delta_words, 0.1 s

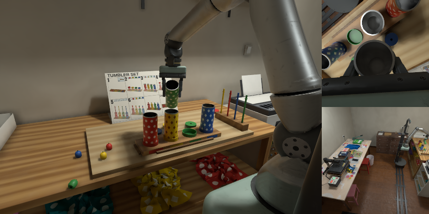R 50 200 757, -1 100 -6, -100 0 8, 57. Base. Camera 419, 0 33 95, 100 -1 0

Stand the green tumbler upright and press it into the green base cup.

R right 25 down 10 near 11 tipnear 10 ccw 8 close 10 B500500500
